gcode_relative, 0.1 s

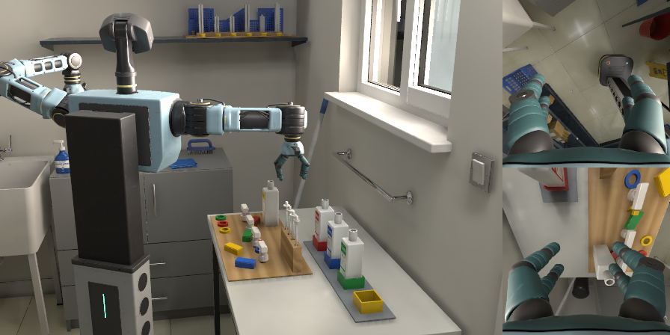R 464 -430 242, -1 0 -100, -47 89 0, 72, tips 19 -44 131, 19 44 131, -19 44 131, -19 -44 131. L 342 410 436, 0 0 -100, 0 -100 0, 112, tips 19 66 131, 19 -66 131, -19 -66 131, -19 66 131. Base. Camera -1424 -889 840, 91 30 -28, 31 -95 0

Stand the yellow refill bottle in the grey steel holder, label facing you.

T1 G91 G1 X12.6 Y20.9 Z-4.7 A0.0 B0.0 C0.0 S72.1
T2 G91 G1 X-0.1 Y0.3 Z0.0
